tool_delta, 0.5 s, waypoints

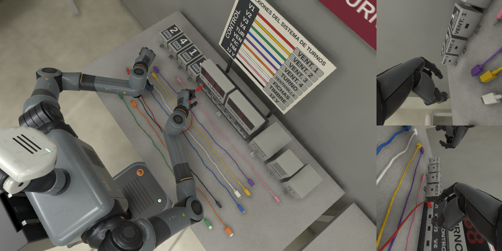R 26 1077 481, 63 68 38, -29 -25 92, 21, tips 16 21 123, 26 72 125, 6 43 72, -13 40 65. L -219 1057 693, -41 71 57, -61 25 -75, 23, tips 17 -19 123, 26 -73 125, 6 -44 75, -13 -41 67. Base. Camera 1982, 0 95 30, 100 0 0

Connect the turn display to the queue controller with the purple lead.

R430316504546485547501t500499501i500501500m500500502r500500502 L545496480500500500499t500501500i500500500m500500500r500500499 B500500500
